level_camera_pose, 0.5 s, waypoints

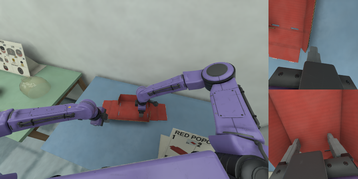R 52 671 331, 0 100 0, 8 0 100, 80. L -174 616 229, 24 97 10, -8 12 -99, 0. Base. Head -8 52. Camera 686, 0 79 62, 100 0 0
R513668333500600500508500600080 L456654307524597510492512401000 B500500500 E500500

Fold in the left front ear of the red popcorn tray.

R513669333500600500508499600080 L458664321525594525492527404000 E501500
